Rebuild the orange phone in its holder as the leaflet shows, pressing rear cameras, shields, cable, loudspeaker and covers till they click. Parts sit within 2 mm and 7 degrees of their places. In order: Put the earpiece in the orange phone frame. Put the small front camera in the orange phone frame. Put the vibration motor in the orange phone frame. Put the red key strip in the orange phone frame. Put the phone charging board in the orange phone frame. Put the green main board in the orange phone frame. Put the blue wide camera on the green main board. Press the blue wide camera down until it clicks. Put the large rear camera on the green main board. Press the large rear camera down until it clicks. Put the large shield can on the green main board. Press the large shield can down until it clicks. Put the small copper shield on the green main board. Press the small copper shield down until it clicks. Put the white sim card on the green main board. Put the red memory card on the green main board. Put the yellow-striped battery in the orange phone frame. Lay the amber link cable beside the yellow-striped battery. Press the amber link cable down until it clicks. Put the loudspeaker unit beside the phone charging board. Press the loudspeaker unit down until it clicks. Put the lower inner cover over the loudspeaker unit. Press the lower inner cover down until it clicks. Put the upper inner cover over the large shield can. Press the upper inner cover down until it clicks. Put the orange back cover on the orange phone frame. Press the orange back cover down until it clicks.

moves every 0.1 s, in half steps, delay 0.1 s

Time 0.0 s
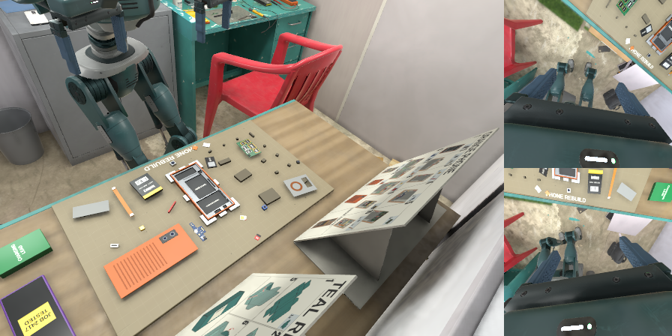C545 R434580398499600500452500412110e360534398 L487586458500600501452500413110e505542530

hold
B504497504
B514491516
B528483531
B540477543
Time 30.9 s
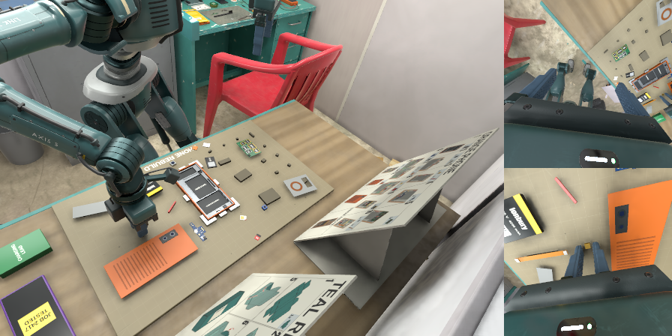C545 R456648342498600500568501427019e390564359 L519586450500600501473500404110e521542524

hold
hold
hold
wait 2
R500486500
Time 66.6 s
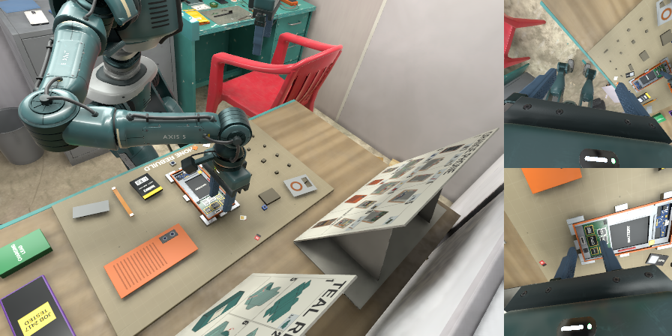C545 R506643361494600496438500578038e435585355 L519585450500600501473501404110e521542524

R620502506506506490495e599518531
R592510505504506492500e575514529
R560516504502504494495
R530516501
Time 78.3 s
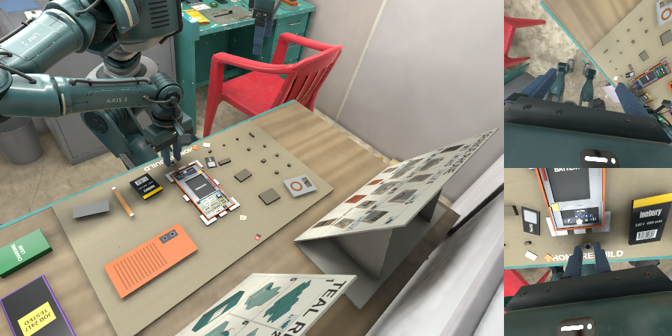C545 R466647394500600501433500425022e405573354 L519586450500600501473500404110e521542524

R500508500500502500500
R500504500
hold
hold
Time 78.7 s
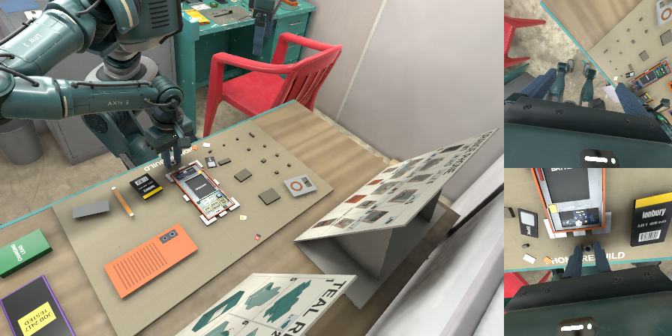C545 R466648394499600501432500426022e406573354 L519586450500600501473500404110e521542524

R500500500500500500478
hold
hold
hold
hold
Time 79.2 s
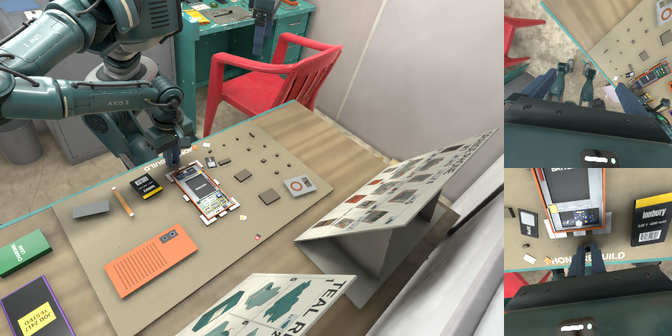C545 R466648394499600501432500426012e406573354 L519586450500600501473500404110e521542524

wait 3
R500488500
R502476498
R510474492500502500500
R525480481
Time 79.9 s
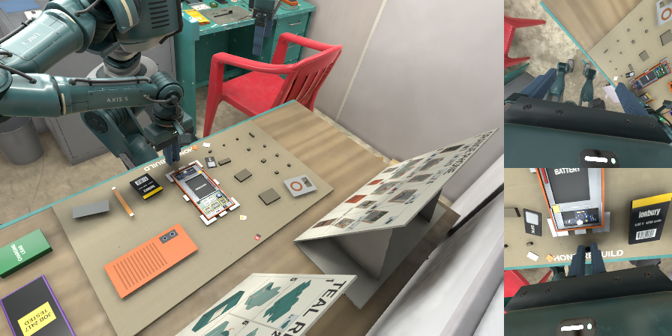C545 R467644393500600501432500427012e405572354 L519586450500600501473500404110e521542524

R554488456500506500500
R578494435500508500500
R593496423500510500500e554526494
R597498421500510500500
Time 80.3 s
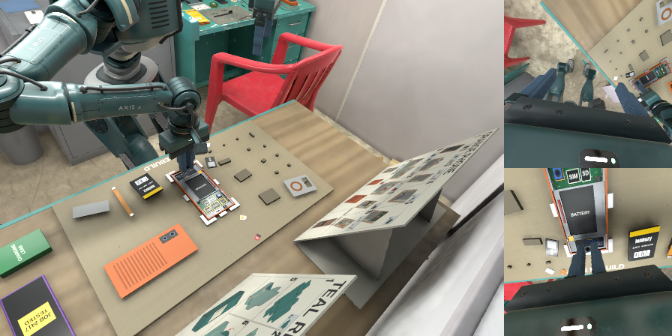C545 R479643383499600501429500430012e410576353 L519586450500600501473500404110e521542524

R597500421498508500500
R589506427498508500500
R566510446498506498500
R537514467498504498500
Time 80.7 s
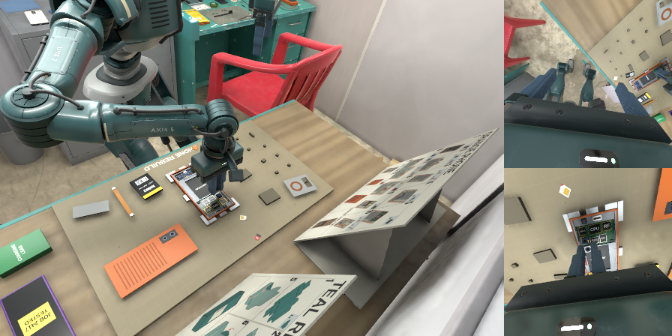C545 R498643368499600502424500434012e424582353 L519586450500600501473500404110e521542524

R517512485
R504510496
R500506500
hold
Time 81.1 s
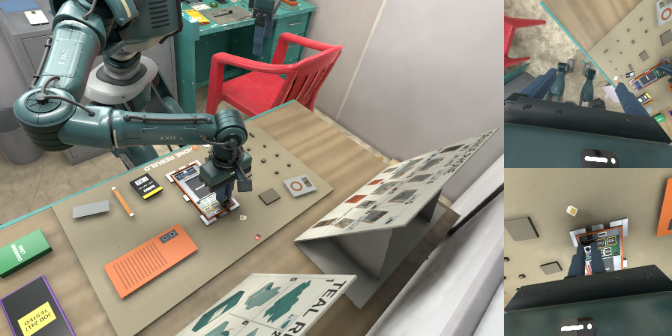C545 R502646365499600501424500435012e428584354 L519586450500600501473500404110e521542524

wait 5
R500502500
hold
R500502500
R500502500
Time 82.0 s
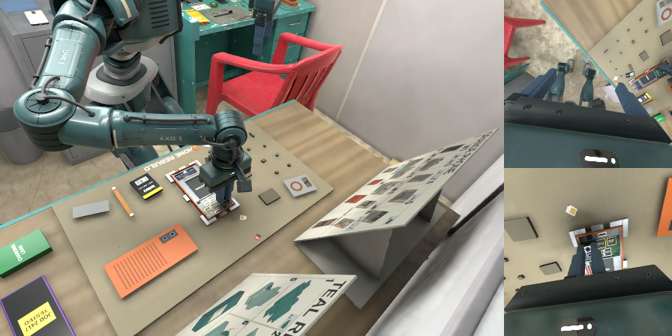C545 R502646365499600501424500435012e428584354 L519586450500600501473500404110e521542524

R500504500
hold
hold
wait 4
R500500500500500500510
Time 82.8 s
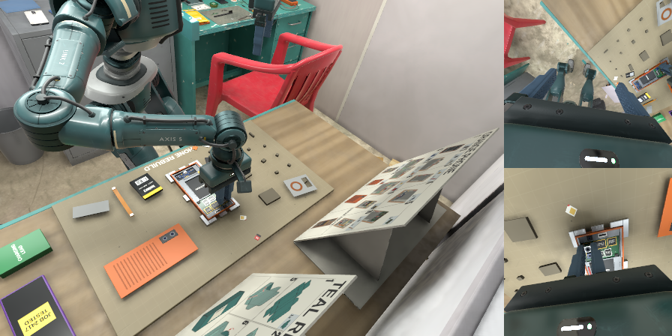C545 R502646365499600501424500435012e428584354 L519586450500600501473500404110e521542524

R500500500500500500504
hold
hold
hold
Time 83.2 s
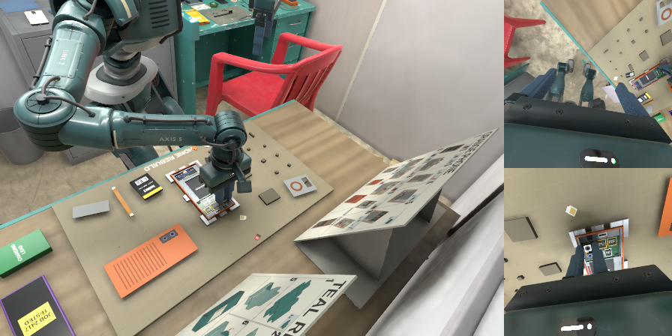C545 R502646365499600501424500435016e428584354 L519586450500600501473500404110e521542524

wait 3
R500498500
R500494500
hold
hold
R500502500500500500484
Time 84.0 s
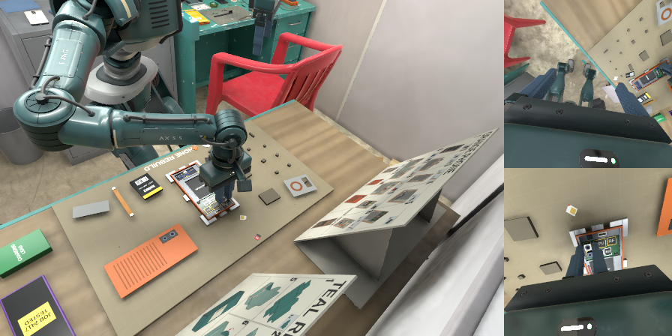C545 R502646365499600501424500435016e428584354 L519586450500600501473500404110e521542524

hold
hold
hold
hold
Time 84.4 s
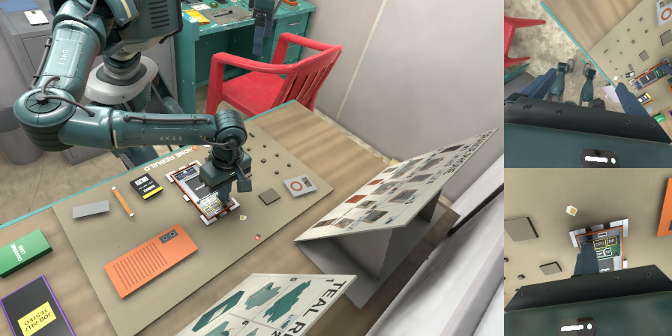C545 R502646365500600501424500435000e428584354 L519586450500600501473500404110e521542524

R500502500
R500506500
R500510500
R500512500
R500516500
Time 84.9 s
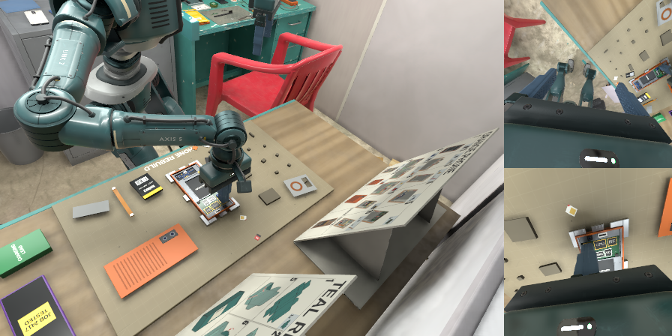C545 R502646365500600501424500435000e428584354 L519585450500600500473500404110e521542524

R500518500
R500520500
hold
R500520500
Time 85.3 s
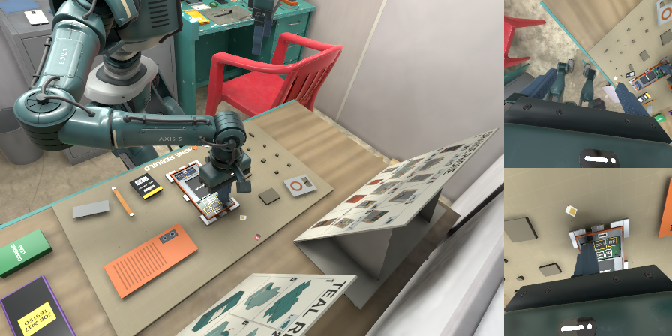C545 R502647365500600500424500435000e428584354 L519585450500600500473500404110e521542524

hold
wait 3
R500506500
R500494500
R498484508502496500500
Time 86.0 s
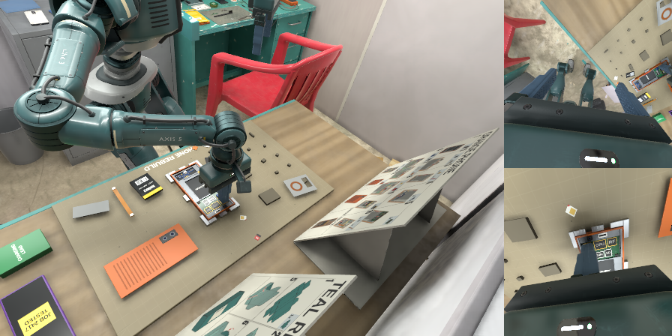C545 R502647365499600501424500435000e428584354 L519586450500600500473500404110e521542524

R493476524500490500525
R484482553500476500500
R477490583500464500500
R469496603500456500500
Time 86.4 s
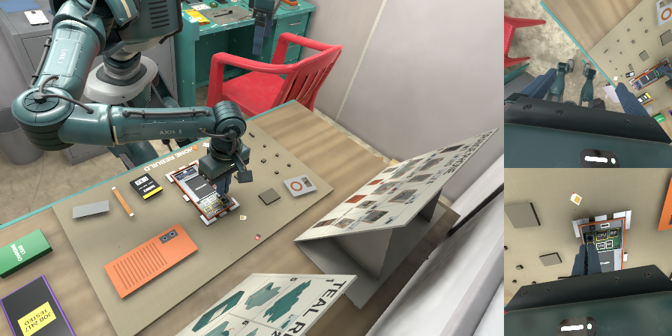C545 R500643371499600501430500429008e427583354 L519585450500600501473500404110e521542524

R466500615500450500500
R466500619500448500500
R466500617500450500500
R468502609500452500500e544518511
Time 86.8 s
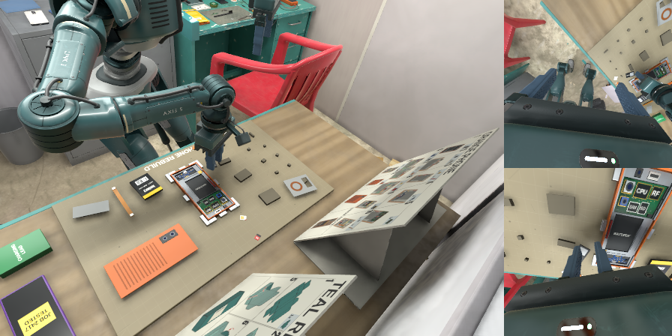C545 R493642394500600500459500409025e429585354 L519585450500600501473500404110e521542524

R473506597502458500500
R482512567502470502500
R489518538500484502500
R496516514500494500500
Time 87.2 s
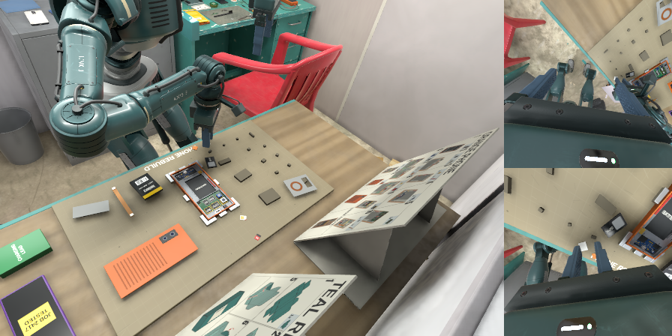C545 R488643414500600501487500401025e438590357 L519586450500600501473500404110e521542524

R498512504
hold
hold
hold
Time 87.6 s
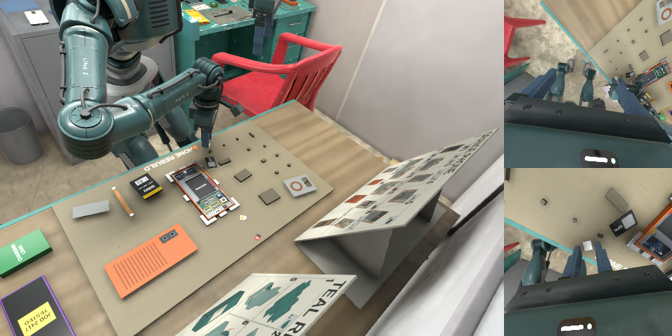C545 R487646416500600500490500400025e439591358 L519586450500600501473500404110e521542524

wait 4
R500508500
R500514500
R500516502
R500512502
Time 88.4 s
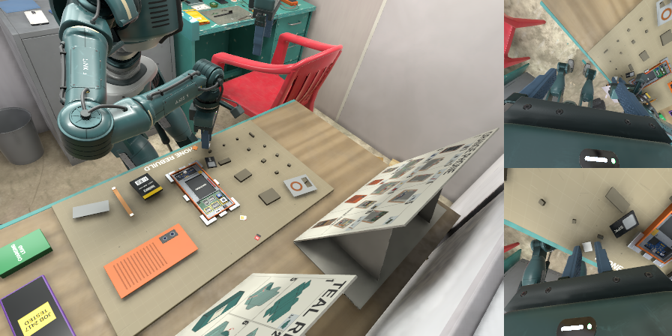C545 R487648416499600501490501401025e439592358 L519586450500600501473500404110e521542524

R500508500
hold
hold
R500502500500502500494
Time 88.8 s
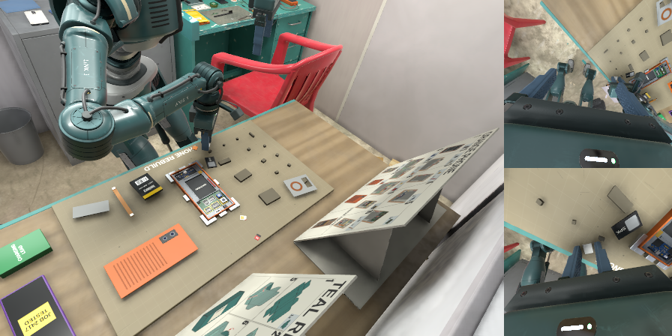C545 R487649416500600500490500401025e439593358 L519585450500600500473500404110e521542524

hold
R500502500502500500494
hold
R500502500500500502494
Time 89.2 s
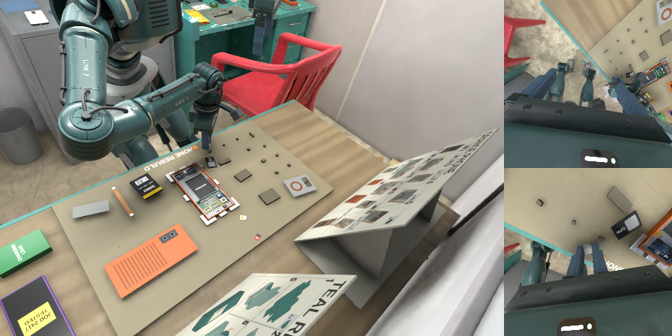C545 R487649416500600501489501401016e438592358 L519586450500600500473500404110e521542524

hold
R500502500500500500500
hold
hold
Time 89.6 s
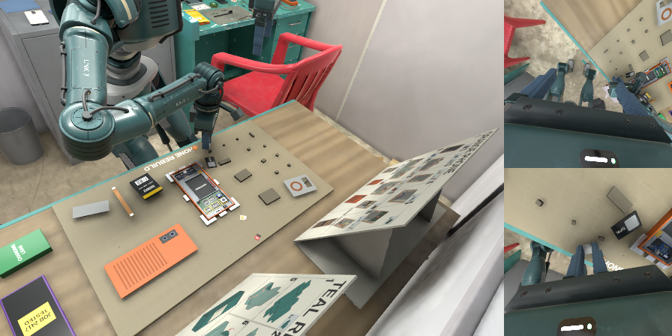C545 R487649416499600501489501401015e439593358 L519586450500600501473500404110e521542524

hold
R500488500
R500474498
R502470490500496500500
R505476476500488500500
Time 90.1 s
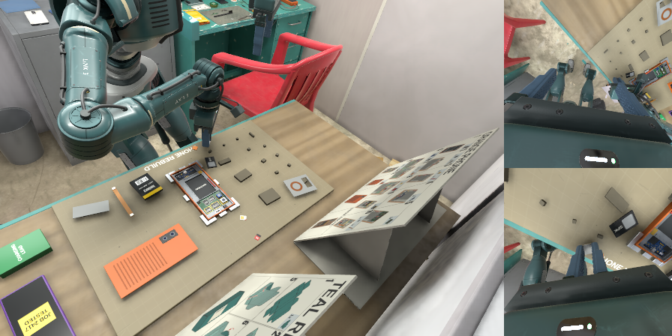C545 R487645415499600501490501400015e439591357 L519586450500600501473500404110e521542524

R512484444500476500500
R517490413500462500500
R520496389500452500500
R522500377500448500500
